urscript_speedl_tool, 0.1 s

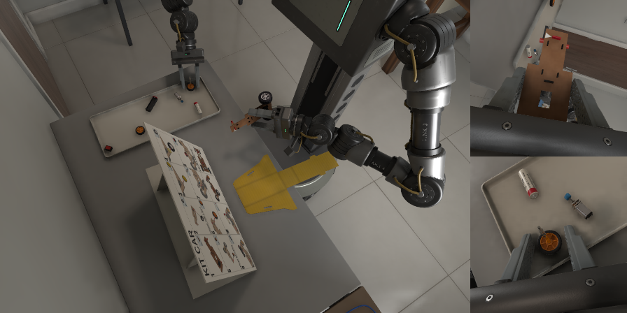R -98 1011 762, 10 70 -70, -99 0 -14, 40. L 114 919 572, -92 24 30, -24 -97 5, 59. Base. Camera 1032, 5 90 43, 100 -6 0

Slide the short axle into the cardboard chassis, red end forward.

speedl(in_tool([0.000, 0.000, 0.000, 0.03, 0.00, -0.03]), a=5) # right
rq_move(190) # right
speedl(in_tool([0.000, 0.000, 0.000, 0.00, 0.00, 0.00]), a=5) # left
rq_move(124) # left
set_base([0.000, 0.000, 0.00])
